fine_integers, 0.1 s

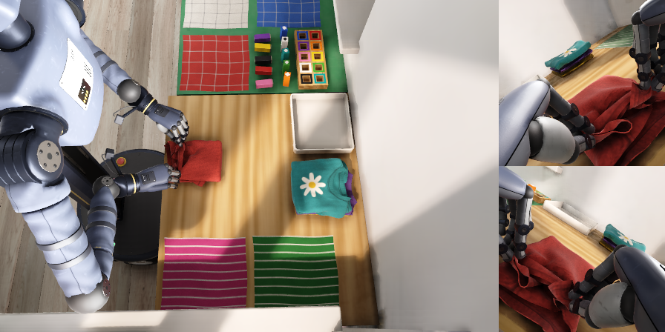R 267 -80 805, 38 28 -88, 88 17 44, 0, tips 15 40 125, 22 52 126, 3 51 125, -13 47 122, -28 49 110. L 283 35 801, 31 -36 -88, -83 35 -44, 0, tips 15 -38 125, 21 -51 126, 6 -45 125, -13 -47 121, -28 -49 109. Base. Camera 487 -534 1985, 2 37 -93, 100 -3 1
26714,-8015,80548,18047,23037,7147,0,1498,4014,12479,2175,5150,12604,327,5072,12500,-1281,4658,12190,-2803,4919,10957,28264,3454,80124,-15779,25184,-7436,0,1538,-3811,12510,2150,-5138,12596,571,-4537,12497,-1253,-4694,12120,-2781,-4866,10909,0,0,0

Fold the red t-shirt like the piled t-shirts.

26689,-8019,80579,18184,23146,7025,42,1798,6414,11329,1975,3900,12004,427,4772,12250,-1331,5258,12240,-2853,5219,10957,28144,3463,80155,-15897,25302,-7261,55,1838,-6311,11310,2000,-3888,12046,471,-4437,12246,-1303,-5194,12220,-2881,-5316,10959,-5,-1,0
